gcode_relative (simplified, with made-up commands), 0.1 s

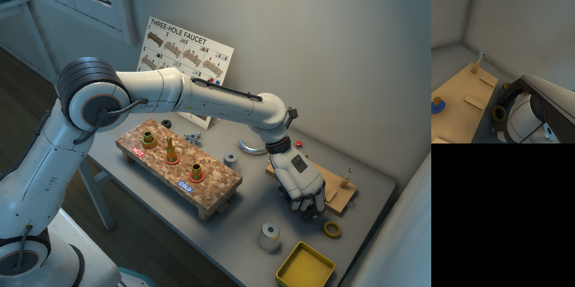R 635 -343 24, 0 0 -100, -8 -100 0, 53, tips 21 29 176, 34 104 178, 9 104 178, -14 57 94, -31 55 84. Base. Camera 86 -519 777, 54 47 -70, 66 -76 -1

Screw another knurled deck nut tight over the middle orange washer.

G91 G1 X0.2 Y-0.1 Z-1.1
